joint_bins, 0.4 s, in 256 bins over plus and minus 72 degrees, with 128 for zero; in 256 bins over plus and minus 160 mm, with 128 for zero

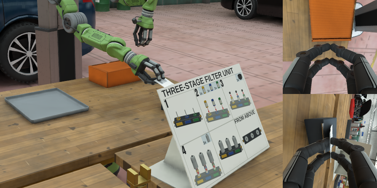R joints 10 6 25 53 37 -24 -28, 733 -270 113, 91 2 -42, 42 1 91, 0, tips 19 -4 146, 18 7 146, -18 7 146, -18 -4 146. L joints -22 -10 85 25 61 -140 62, 448 15 182, -20 -4 -98, -95 27 18, 0, tips 18 7 146, 18 -6 146, -18 -7 146, -18 6 146. Torso joints 792. Base. Camera 1522 -1649 602, -51 80 -33, 84 55 3

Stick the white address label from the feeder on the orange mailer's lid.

125 98 152 151 108 112 158 0 128 128 128 128 128 128 128 128 128 128 128 128 128 128 128 128 128 128 128 0 128 128 128 128 128 128 128 128 128 128 128 128 128 128 128 128
